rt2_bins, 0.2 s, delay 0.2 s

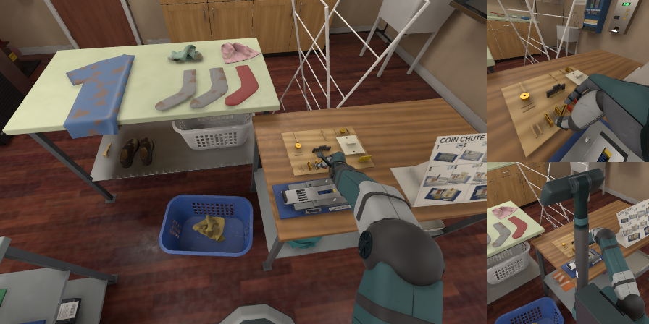R 312 722 104, -29 47 -83, 85 52 0, 18, tips 15 23 124, 15 68 126, 7 44 63. Base. Head 85 55. Camera -54 245 826, 5 57 -82, 100 -9 0

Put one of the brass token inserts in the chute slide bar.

0 128 128 128 128 128 128 248 128 128 128 128 128 128 128 128 128 78 130 113 128 128
